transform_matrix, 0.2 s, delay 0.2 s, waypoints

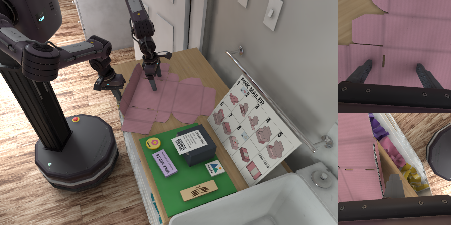R 420 -90 37, 24 2 -97, -97 0 -24, 0. L 554 80 16, 18 0 -98, 0 -100 0, 96. Base. Camera 810 -889 885, -13 66 -74, 98 20 0
right matrix: 0.004 -0.971 0.241 0.420 -1.000 0.002 0.023 -0.090 -0.023 -0.241 -0.970 0.037; gripper: 0.000
left matrix: 0.984 0.004 0.179 0.554 0.004 -1.000 0.000 0.080 0.179 0.000 -0.984 0.016; gripper: 0.096
base: 0.000 0.000 0.000

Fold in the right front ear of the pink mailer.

right matrix: 0.009 -0.991 0.132 0.446 -0.999 -0.004 0.038 -0.138 -0.037 -0.132 -0.991 0.031
left matrix: 0.984 0.000 0.176 0.551 0.000 -1.000 -0.002 0.082 0.176 0.002 -0.984 0.001
